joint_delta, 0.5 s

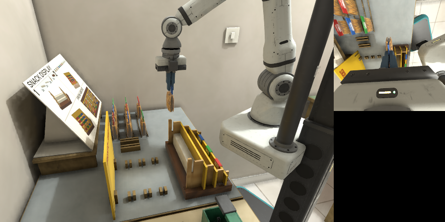R joints -53 9 116 0 55 79, 316 342 252, 1 0 -100, -42 -91 -1, 2. Torso joints 495. Base. Camera -288 836 537, 70 -55 -45, -62 -79 0

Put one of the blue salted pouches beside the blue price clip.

R359410625503468639498 B500500500
